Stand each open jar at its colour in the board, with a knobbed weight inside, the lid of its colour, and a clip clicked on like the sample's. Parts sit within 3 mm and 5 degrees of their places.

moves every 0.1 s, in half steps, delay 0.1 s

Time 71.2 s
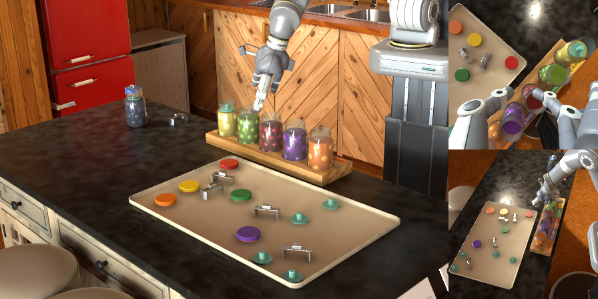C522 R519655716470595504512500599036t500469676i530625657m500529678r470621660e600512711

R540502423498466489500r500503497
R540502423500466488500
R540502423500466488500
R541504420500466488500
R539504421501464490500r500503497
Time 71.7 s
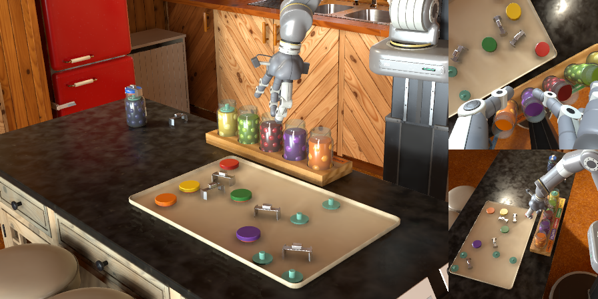C522 R530656694480598496479500598036t500469676i530625657m500529678r470620661e604511710

R540506423502466492500
R540508423504466491500
R539508421504466491500r500503497
R539512421504466491500r500503497
R540516423504466491500r500503497
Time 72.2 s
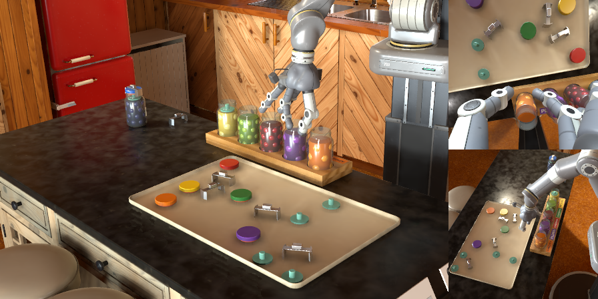C522 R542658672490599495448499586036t500469676i530625657m500529678r470618663e605513704

R540520423504466491500r500503497
R540524423505468492500
R538530424506472494500
R536536427504478495500
R532544437502484496500r500506495
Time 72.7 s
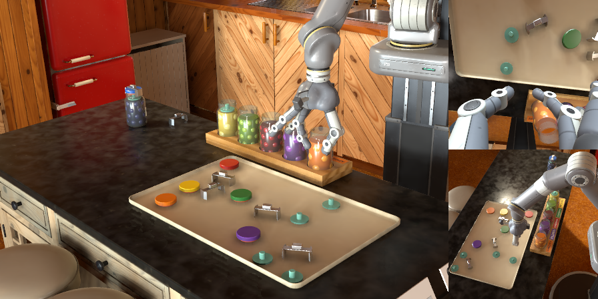C522 R553665651498600499425499566036t500469676i530625657m500529678r470616665e604519692

R528550449501490497500
R522554459499494498500
R514560473r500505496e482536469
R507556484r500505496e480532475
R503542493498500501500r500505496e484526481
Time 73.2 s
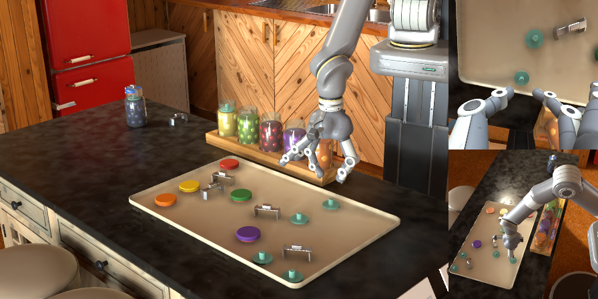C522 R559680639500600500421500561036t500469676i530625657m500529678r470619662e602530680

R502524499r500504496
R500510500r500503497
hold
hold
hold
hold
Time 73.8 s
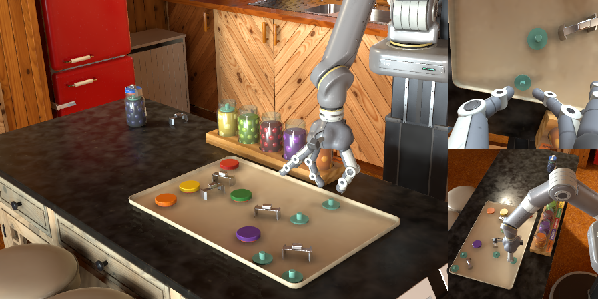C522 R559685639500600500421500561036t500469676i530625657m500529678r470624657e600534677

R501510502t500505500m500495500
R501522502
R501536502
R501544502t500505500m500495500
R501538502t500505500m500495500
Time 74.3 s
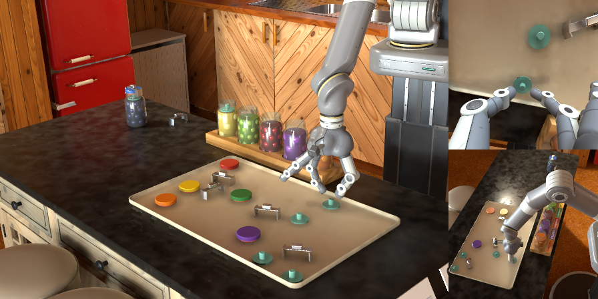C522 R559691639500600500421500561027t500474676i530625657m500524678r470624657e598537675

R500524500
R500510500t500505500m500495500
Rt500505500m500495500
R500500500t500499500
Rt500498500m500495500
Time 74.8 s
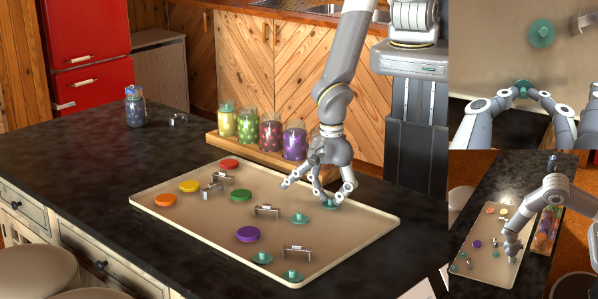C522 R559695639500600500421500561014t500480676i530625657m500517678r470624657e596541673

Rt500502499i500499501m500497499r500499501
Rt500504499i500494505m500497498r500494505
Ri500493506r500493506
Ri500493506r500492506
Ri500493505r500492506
